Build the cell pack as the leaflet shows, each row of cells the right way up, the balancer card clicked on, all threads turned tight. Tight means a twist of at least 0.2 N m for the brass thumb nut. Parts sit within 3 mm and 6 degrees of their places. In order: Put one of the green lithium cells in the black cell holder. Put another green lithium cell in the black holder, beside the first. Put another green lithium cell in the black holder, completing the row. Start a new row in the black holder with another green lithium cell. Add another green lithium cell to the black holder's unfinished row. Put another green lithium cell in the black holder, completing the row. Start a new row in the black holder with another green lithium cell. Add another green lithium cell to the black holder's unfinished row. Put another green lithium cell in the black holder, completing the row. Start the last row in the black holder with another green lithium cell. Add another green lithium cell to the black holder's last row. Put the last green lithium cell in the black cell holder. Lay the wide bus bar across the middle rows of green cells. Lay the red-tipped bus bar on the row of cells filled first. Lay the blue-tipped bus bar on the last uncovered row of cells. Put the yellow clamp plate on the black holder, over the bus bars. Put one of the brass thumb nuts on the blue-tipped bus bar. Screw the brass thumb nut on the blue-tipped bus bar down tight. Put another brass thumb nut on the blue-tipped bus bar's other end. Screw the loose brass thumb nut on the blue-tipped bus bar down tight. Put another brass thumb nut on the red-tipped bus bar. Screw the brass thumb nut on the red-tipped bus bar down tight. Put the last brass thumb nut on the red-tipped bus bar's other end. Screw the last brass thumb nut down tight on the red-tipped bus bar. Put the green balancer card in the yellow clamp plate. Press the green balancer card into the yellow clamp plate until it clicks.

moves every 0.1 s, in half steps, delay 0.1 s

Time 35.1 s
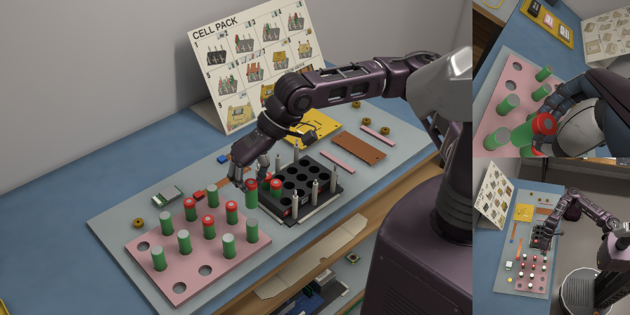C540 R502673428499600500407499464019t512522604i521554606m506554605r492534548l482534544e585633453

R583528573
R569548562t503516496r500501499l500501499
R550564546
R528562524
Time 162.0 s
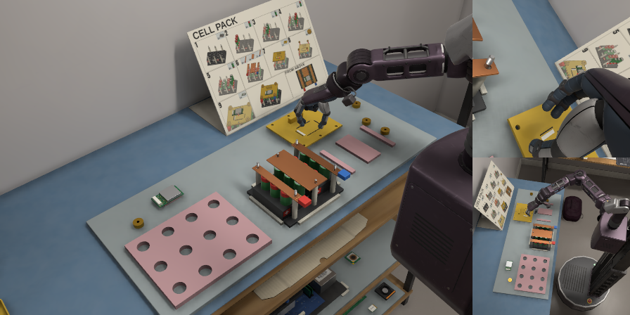C540 R540694505497600500409497542033t513516604i520562605m505562605r492533556l483533550e625639476

R482516567499542497500
R480518571501542498500
R480520574501540498500
R480522574501536498500
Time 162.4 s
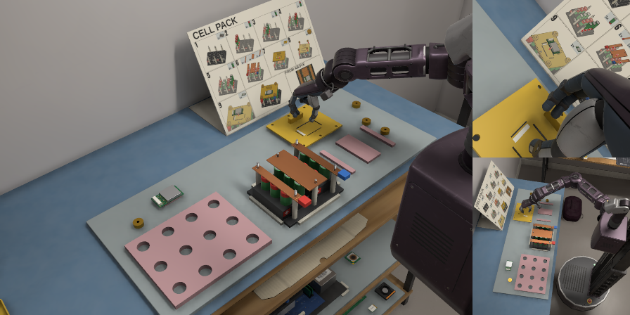C540 R537697517499600500422499563033t513516604i520562605m505562605r492533556l483533550e617641477

R483522561501528498500
R488520543501518498500
R493512521
Re487498500
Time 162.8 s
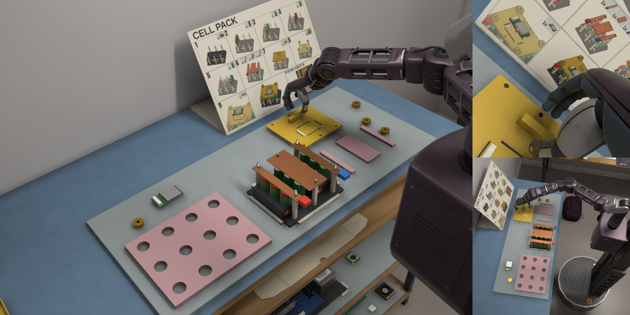C540 R534702530500600499437501578033t513516604i520562605m505562605r492533556l483533550e604645476

R499498497502500501500
R499498497
hold
Rt500502500i500499500m500499500
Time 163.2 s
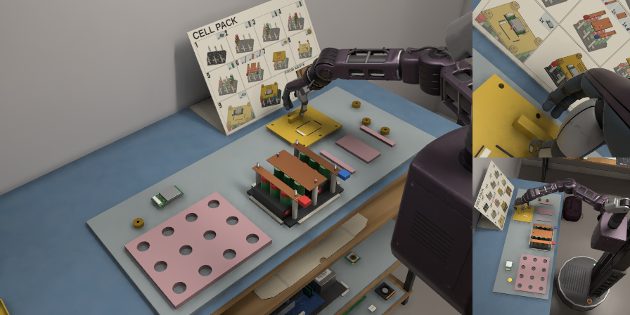C540 R534702530500600500437500578033t513516604i520562605m505562605r492533556l483533550e604644476

Rt501511498i500495499m500495498r500500498l500500498
Rt500504500i500498500m500498500r500501499l500500499
Rt501514497i499493499m500493498r500500498l500500498
Rt500501500i500499500m500499500r499500500l500500501
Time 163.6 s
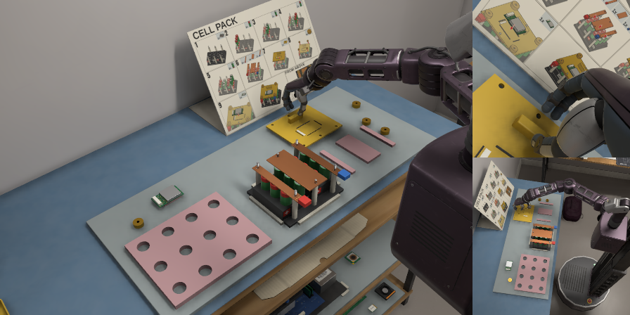C540 R534702530500600500437500578023t513523603i520559604m505559604r492533555l482533549e604644476

Rt499495501i500501501m500501501r500500501
R500504496
R502516496500502500500
R503526495
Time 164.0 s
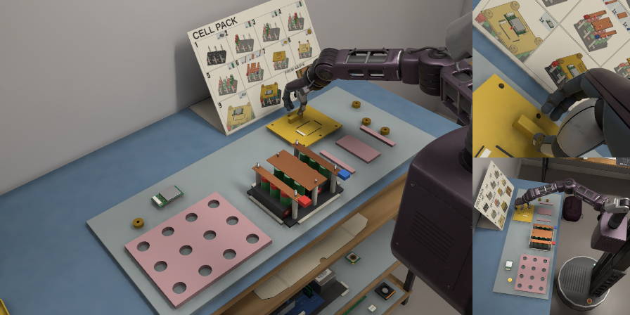C540 R534702530500600500437500578025t513521604i520559605m505559605r492534555l482533550e604644476

R500530496
R500524496
hold
hold
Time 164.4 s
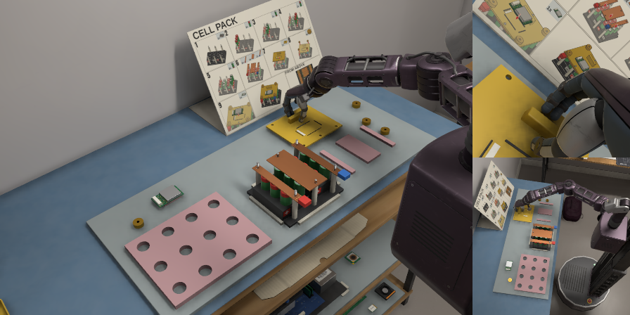C540 R534708530500600500438500578028t512519604i520559606m505560605r492534556l482533550e603647476

hold
Rt500505500i500494500m500495500
hold
R499500497501500498500i500493499m500495500
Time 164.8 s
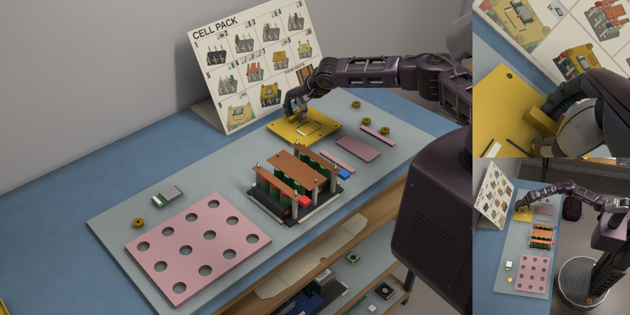C540 R534708530500600500438500578021t512522604i520556606m505556605r492534556l482533550e604647476

Rt500504500i500493499m500495500
Ri500494500m500495500
Rt500503500m500495500
Rt500504500i500501500m500495500
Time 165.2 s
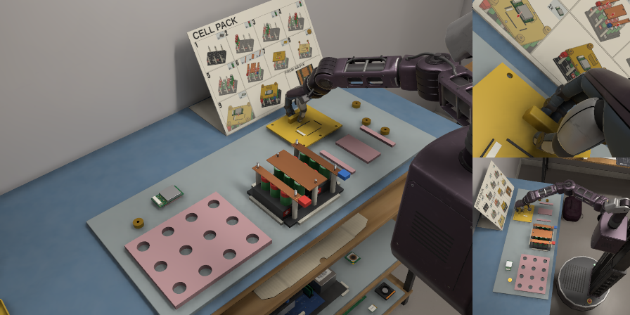C540 R534708530500600500438500578012t512526604i520550606m505551605r492534556l482533550e603647476

Rt500504500m500495500
Rt500502500m500499500
Rt501505498i500495499m500497498r500500499
Rt501511496i499492498m499495497r500500498l500500498
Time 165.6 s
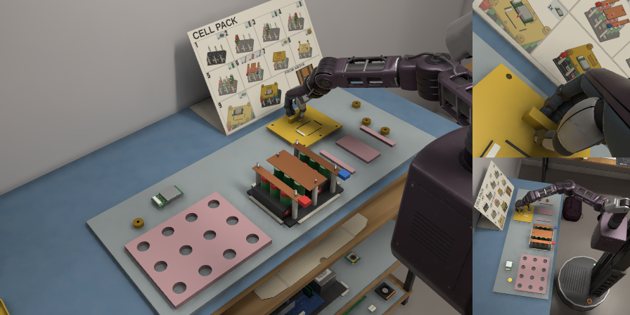C540 R534708530500600500438500578010t512527605i520551605m506549606r492534556l482533550e603647476

Rt502515495i499490497m499492496r500500497
R499490497
R499472497r500500498l501500498
R499444497i498493498r500500498
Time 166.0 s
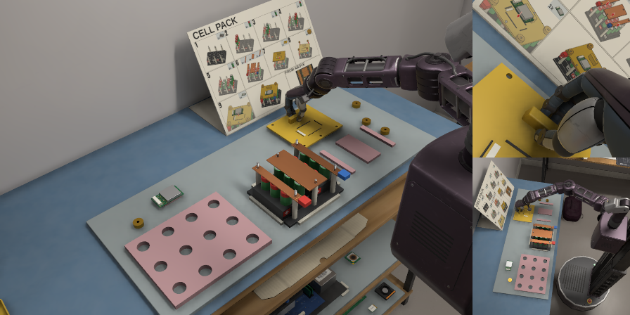C540 R534707530500600500438500578007t513528604i520548605m505548605r492534553l482533548e603647476

R499418497r500500498l501500498
R496402482e518448505
R492398461498500499500r499500498l500500498e520442504
R486412433496500498500e522442501
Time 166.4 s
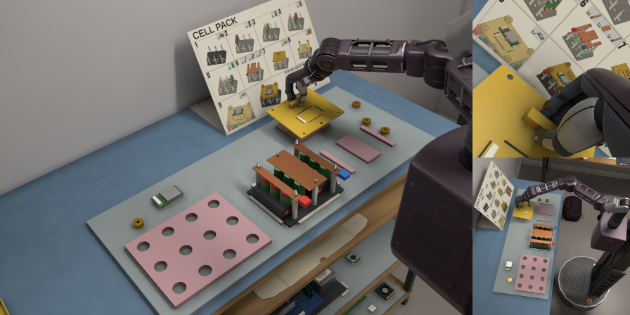C540 R534690527500600500438500578007t513527604i519548605m505547605r492533551l483533546e607637477

R481432410e518454501
R478458395497500496500t501515495m500494498r500501498l500501498
R475474384497500496500
R475488379495500497500
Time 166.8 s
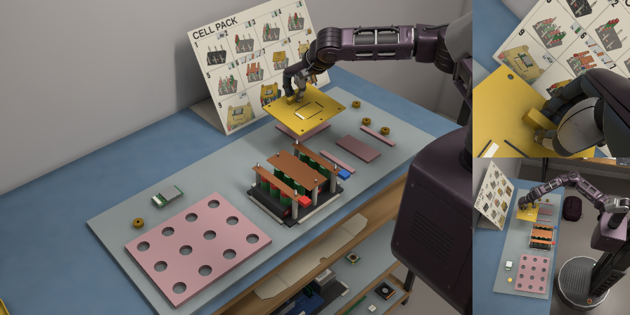C540 R530680508502600499438502578007t513528604i519548605m505548605r492534548l482534544e610630477

R474494381
R474498381496500498500e476488498
R474500381r500501499l500501499e464466494
R475506384497500496500e457448490
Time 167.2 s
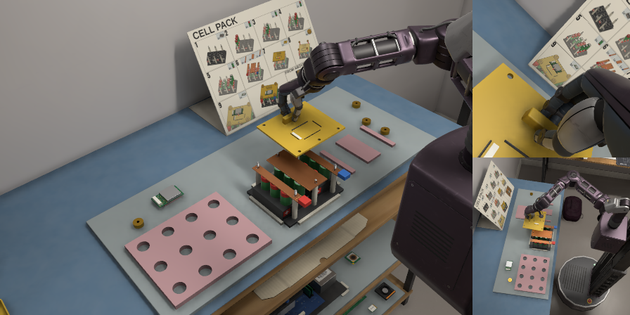C540 R526679489502600497438504578007t513528604i519548605m505547605r492534548l482534543e608629476

R476512394e449456488
R482516415496500498500e452470488
R489522441e466480491
R493518467
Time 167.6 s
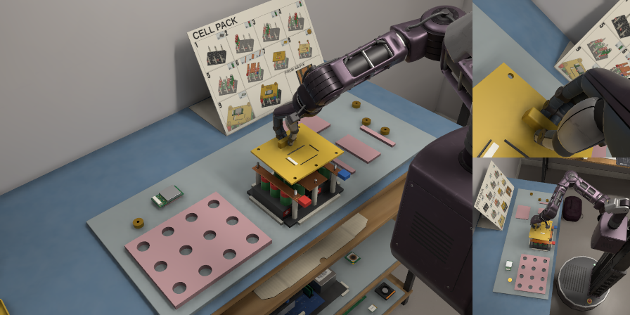C540 R522683469503600496438505579007t513528604i519548605m505547605r492535547l482535542e598620474

R497510485
hold
hold
hold
R499502497498498499500
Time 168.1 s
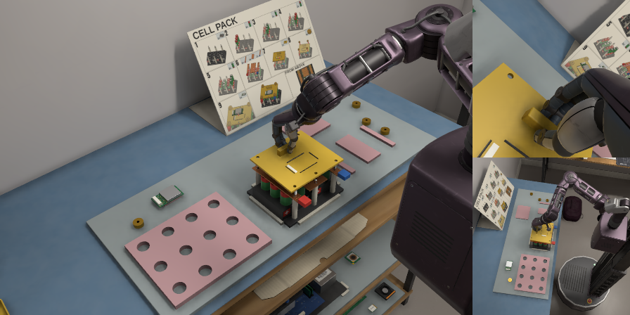C540 R521684468503600495438506578007t513528604i519548605m505547605r492535547l482535542e596620474

R499506497496496498500
R499510497496494500500
R499510497
R499510497
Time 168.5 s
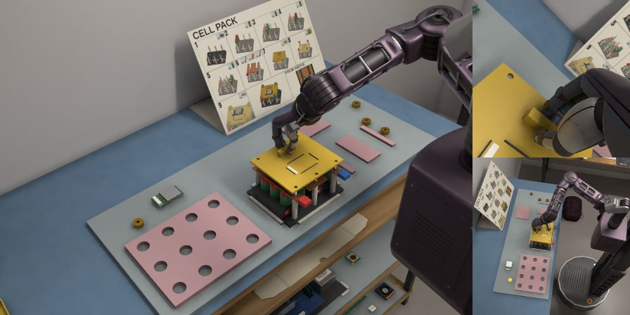C540 R521686468504600493436508577007t513528604i519548605m505547605r492535547l482535542e597621474

R499510497
R499512497t500515494m500495497r499501500
R499512497
R499512497
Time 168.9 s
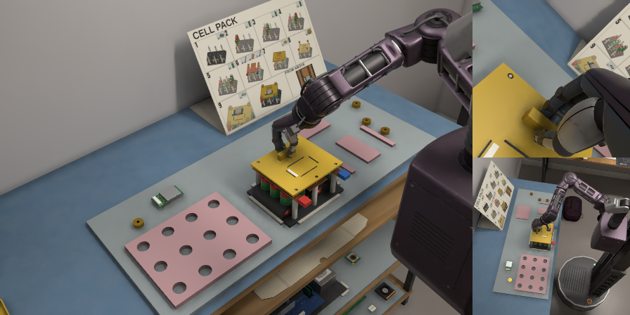C540 R521688468504600493436508576007t512528604i519548605m505548605r491536547l482535542e597623474

R499510497
R499510497
R499510497
hold
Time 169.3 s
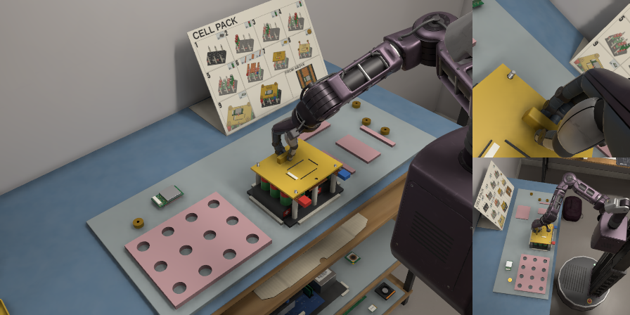C540 R521691468504600493436508576007t512528604i519548605m506548605r491536547l482535542e596624475

hold
R499498497
hold
hold
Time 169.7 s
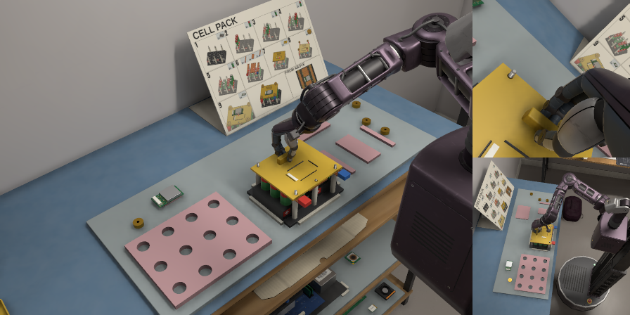C540 R521691468504600493436507576007t512527604i519547605m506548605r491536547l482535542e596624475

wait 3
R500500496t500509497i500496498m500497499
Rt500502500i500499500m500499500
Rt500498500i500502500m500502500
Rt500496500i500504500m500504500
R499500497t500493500i500509500m500509500r500499501l500499501
Ri500510500m500509500r500499504l501498502
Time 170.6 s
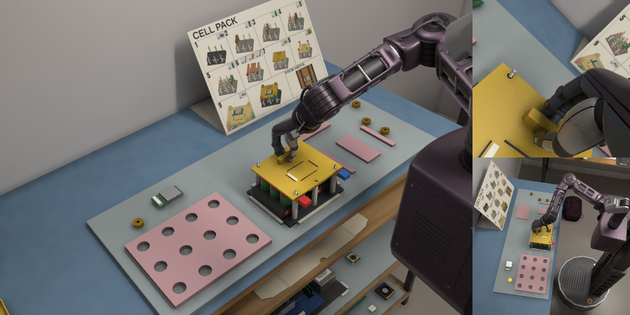C540 R521691468504600493436508576013t512525604i520550605m506550605r491536547l482535542e596624475

Rt500497500i500510500r500499503l500499503
Ri500508500m500504500r500499506l500499503
R499494497l500499505
R498478499m499502501
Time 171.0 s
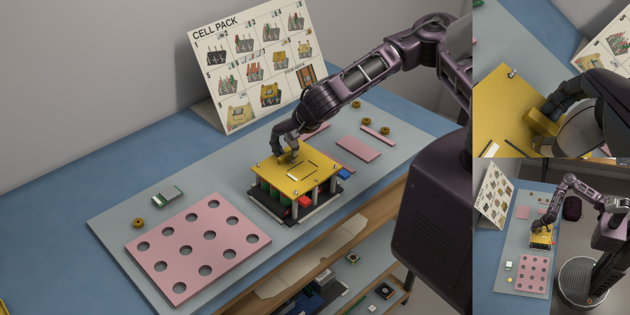C540 R521691468504600493436508576026t512520604i520560605m506558605r491534552l482533546e596624475

R505464507i500499501m499500501r500500502
R521460528i500496500m500499500
R541470550500498500500i500496500l501500501
R556490574502498501500
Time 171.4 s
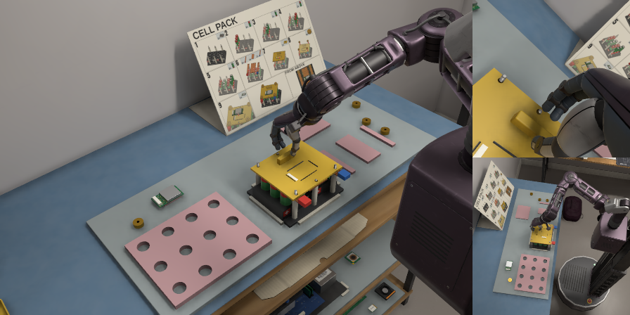C540 R524685471504600493436508576026t512520604i520559605m505558605r491534555l482532549e603621475

R566506588502498501500e584508505
R570518593502498501500e581512501
R570522593502498501500e576516498
R568526589504498502500e568522496
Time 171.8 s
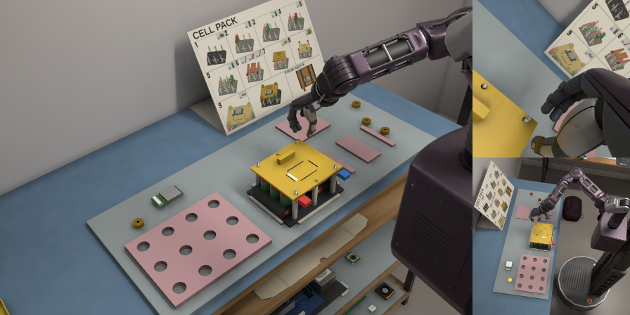C540 R537686488503600494435507575025t512520604i520558605m505558605r491534555l482532550e618624476

R569526590504498500500e560522494
R569526590504498500500e554522493
R568526589504498502500e545522493
R569526590504498502500e535522494
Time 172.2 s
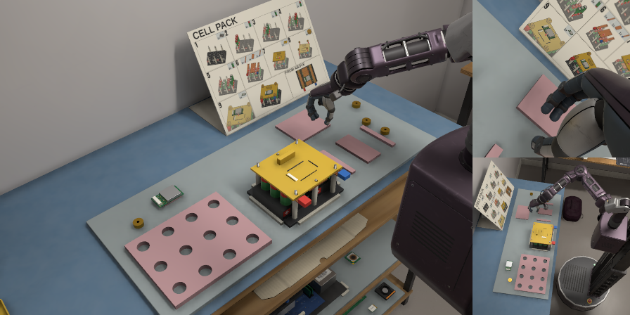C540 R550691507502600496433505574025t512520604i520558605m505558605r491534555l482532550e629628474

R569526590504498502500e525520496
R570524593504498500500
R568524592504496500500
R568526589
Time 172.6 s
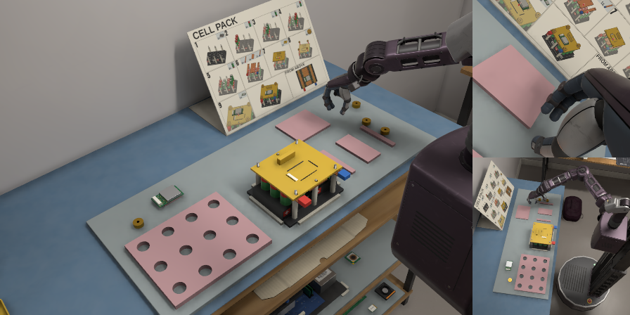C540 R562696523501600497432503573025t512520604i520558605m505558605r491534555l482532550e632631474

R566528588504498502500
R562528582
R553526570
R539522551503498499500
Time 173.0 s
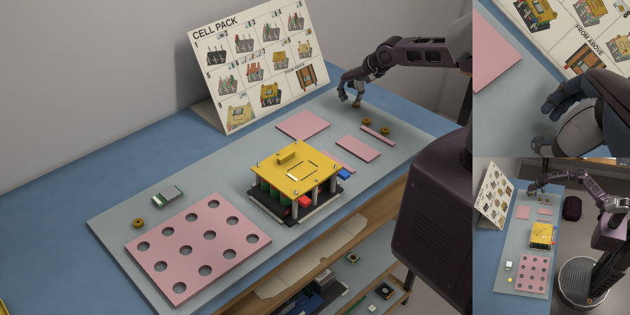C540 R576702542500600498431501573025t512520604i520558605m505558605r491534555l482532550e629641475

R523516529
R509508512
hold
hold
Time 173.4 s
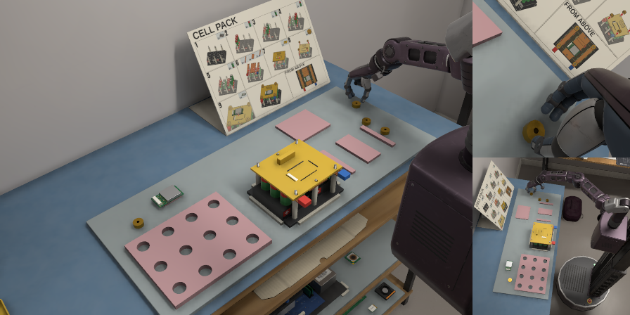C540 R581705548500600499431501572025t512520604i520558605m505558605r491534555l482532550e626644475

hold
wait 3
R499496497
hold
hold
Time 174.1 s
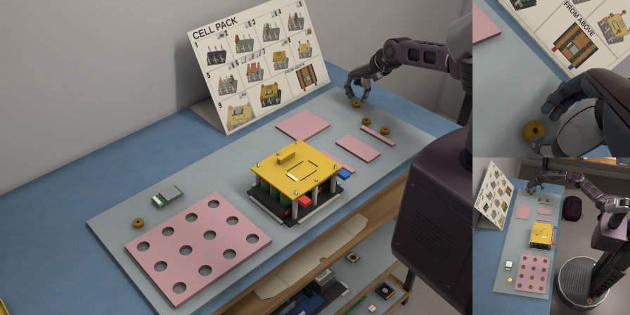C540 R581705548501600499431501572025t512520604i520558605m505558605r491534555l482532550e626644475

hold
Rt500495500i500505500m500505500
hold
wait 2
R499502497
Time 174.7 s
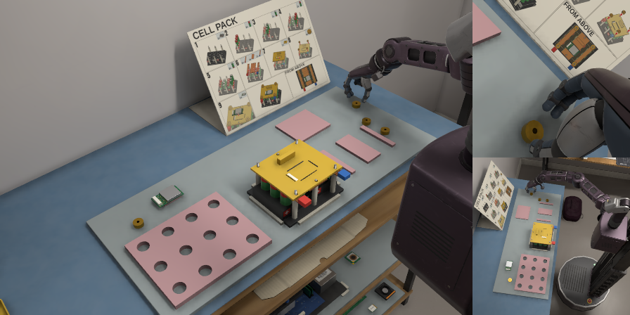C540 R580705548501600499431501572034t512516604i520563605m506563605r491534555l482532550e626644475

R500514496502500501500
R501524494
R503528495502502501500
R502522496
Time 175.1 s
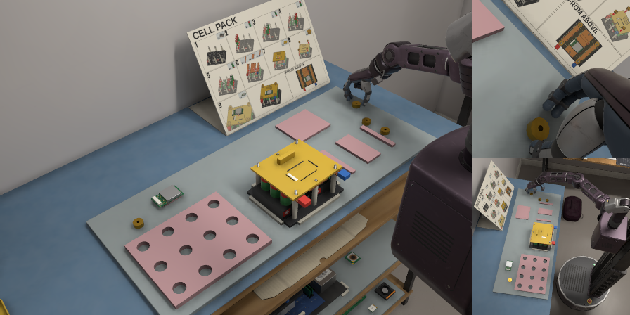C540 R581709548500600500431500572035t512516604i520563605m506563605r491534555l482532550e626646475

R500512496
hold
hold
hold
R499498497t501509500i500491500m500491500
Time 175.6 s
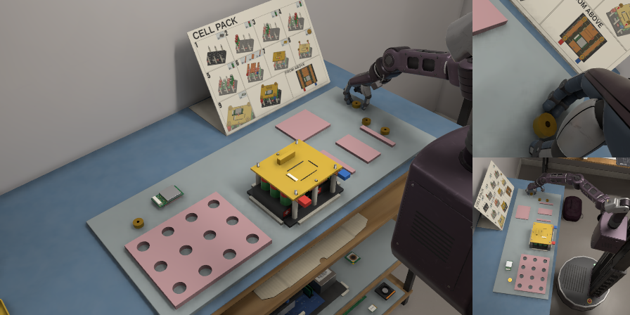C540 R581711547500600500431500573035t512516604i520563605m506563605r491534555l482532550e626647475

Rt501512500i500489500m500489500
Rt500512500i500489500m500488500
Rt500501500i500499500m499500500
Rt500503498i500500499m500499498l500501499
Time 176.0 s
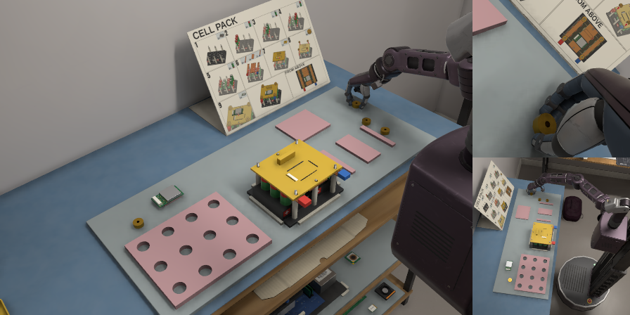C540 R581711548500600500431500573019t513523605i520554606m506555606r491534555l482532550e626647475

Rt501509497i499498499m500497498r500500497l500500498
R498494495500498500500t501510497i499496499m500496498
R494480485500496500500t501510498i499494499m500494499l501500498
R489466469500488500500m499494498r500500498l501501498e529470497
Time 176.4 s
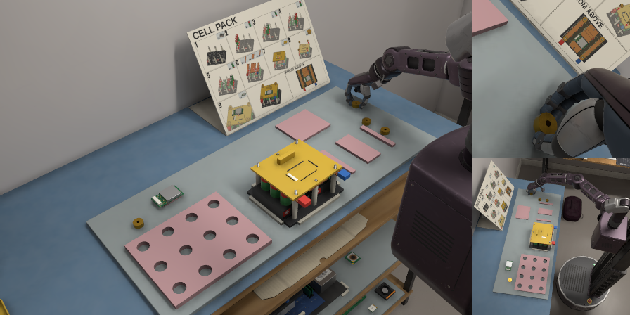C540 R580710547500600500430500572018t513524604i520555605m505555605r491534553l482532548e627646475

R480462441500478500500r500500498
R472464421500468500500t501510497r500500498l500500498
R470470413500460500500r500500498l500500498
R471472416500458500500
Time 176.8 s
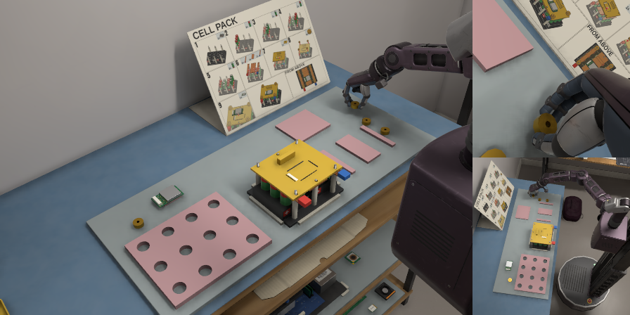C540 R576704534500600501418500557018t513524604i520554605m505554605r491534550l482533545e636640473

R472476421500456500500t500510497r500501498l500501498
R472478426499456502500
R475480429497456501500
R475482429498456499500r500501498l500501499e508494498
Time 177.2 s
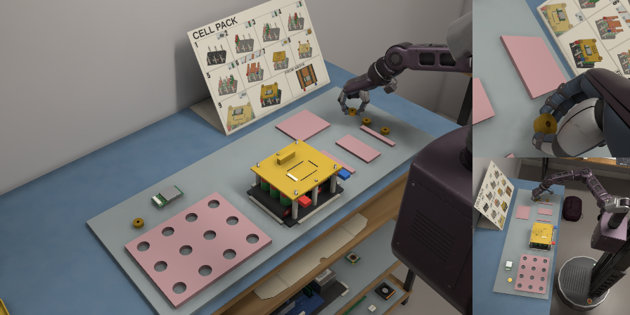C540 R572700522500600501406499535018t513524604i520554605m505554605r492535549l482534544e640639471

R476482435498456499500e506494497
R476482435500456500500e503498499
R477482437499458502500e499496502
R478482436500458500500e496496503
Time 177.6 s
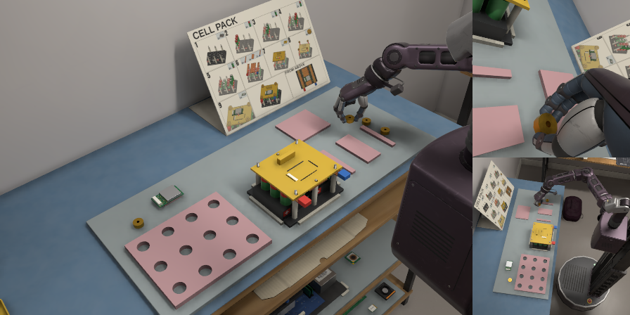C540 R567696508500600501400500503018t513524604i520554605m505554605r492536547l482535543e642638470

R477482437498456499500
R477482437498456499500
R475484436498458499500
R475482436500458500500
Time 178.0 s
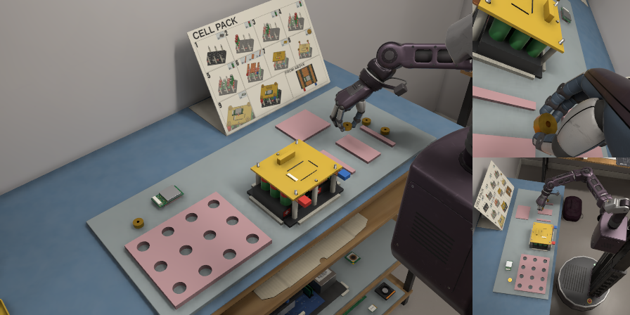C540 R562693496500600500403500474018t513524604i520554605m505554605r492536547l482535543e640638471

R476482435500458500500
R477482433499456502500
R476482432500458500500
R474480427498456499500
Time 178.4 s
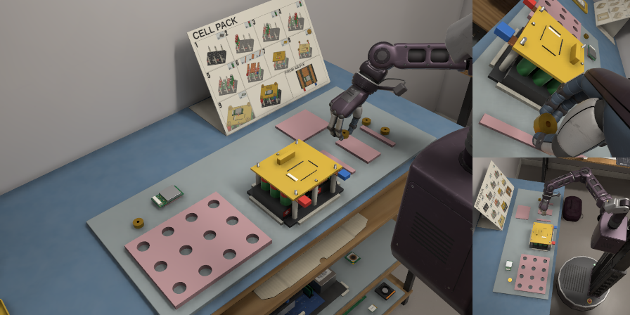C540 R558690483499600500415500448018t513524604i520554605m505554605r492536547l482535543e637638472

R471478423500458500500e469490511
R470480417500458500500e469486511
R469482415500462500500
R472484418498466499500
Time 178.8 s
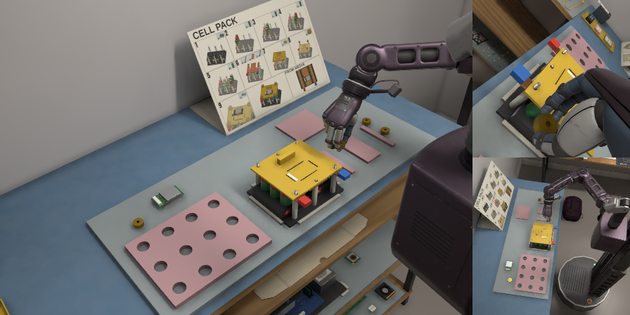C540 R553686468500600501432500426018t513524604i520554605m505554605r492536547l482535543e630636474

R476490435498474499500
R484496455498484499500
hold
R496500491
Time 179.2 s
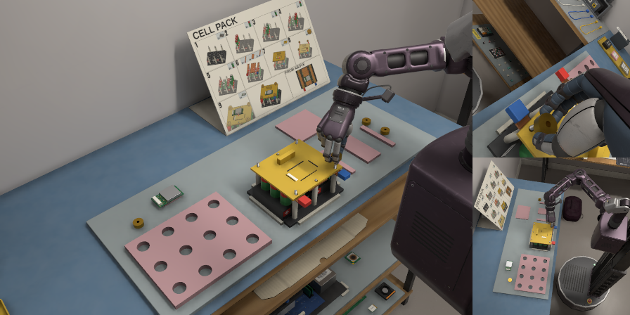C540 R549685459500600500442500418018t513524604i520554605m505554605r492536547l482535543e626635475

R499500497
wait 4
R499500497
hold
hold
R499500497
Rt499510497i499494498m501495498r500501500
hold
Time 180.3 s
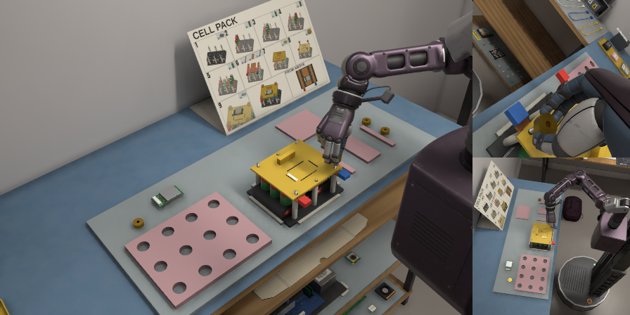C540 R549685459500600499442500418018t513524604i520554605m505554605r492536547l482535543e625636475

R499504497
R500508496498498499500
R500510496497498496500
R499512497t502510498
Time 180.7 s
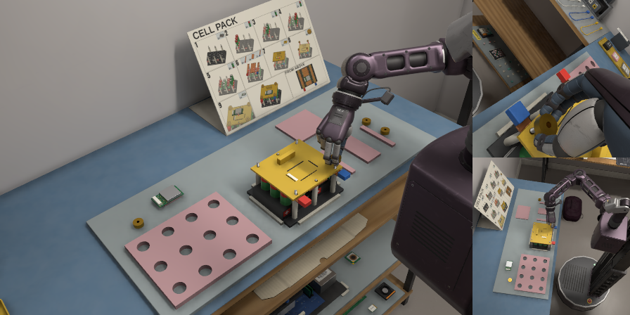C540 R549687458500600499443499418018t511524604i519553605m506555605r492536547l482535543e625637476

R499512497
R499512497
R499510497
R499512497
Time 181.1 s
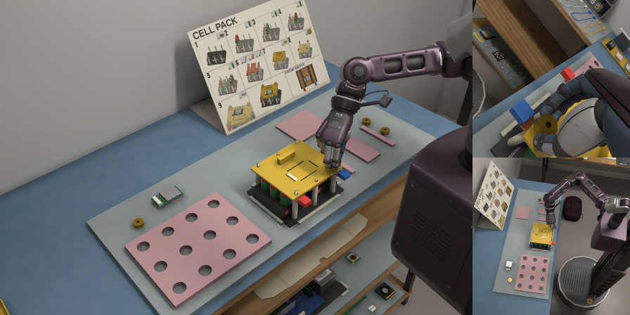C540 R549689458502600498443499418018t511523604i519553605m506555605r492536547l482535543e625638476

hold
hold
R499498497t502511497m499495499
hold
R498500499
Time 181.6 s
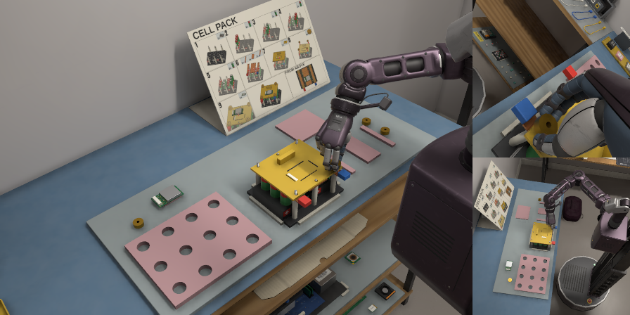C540 R549690458502600498443499418017t512524604i519553605m505554605r492536547l482535543e624638476

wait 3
Rt502507498i500497499m500497499
Rt500502500i500499500m500499500
Rt500498500i500502500m500502500
R501500498t500496500i500504500m500504500
Rt500494500i500506500m500507500r500500501l500500501
Ri500506500r500498503l500499503
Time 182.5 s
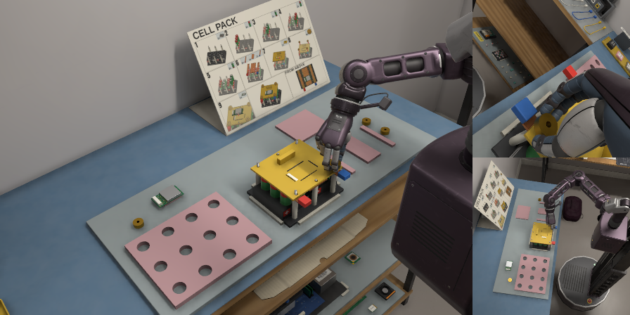C540 R549690458502600498443499418025t512520604i520557605m505559605r492536547l482535543e625638476

Rt501497500r500499503
Rm500501500r500498505l501498504
R492498502r500500503l500500503
R475496516503500504500r500500503
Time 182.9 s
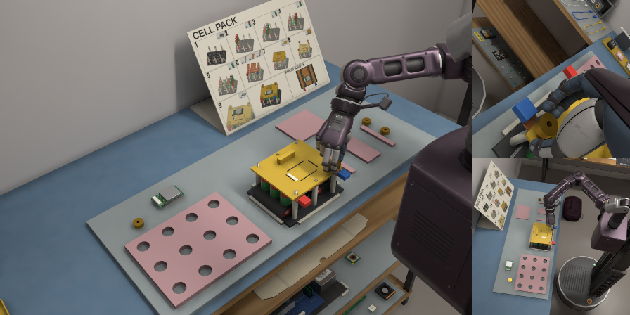C540 R549690459502600498443499418032t513517604i520561605m505562605r492534552l482533547e624638476

R463496518r500500502l500500501
R467498493l500500501
R490498465502502501500
R529498447r500500501l500500501
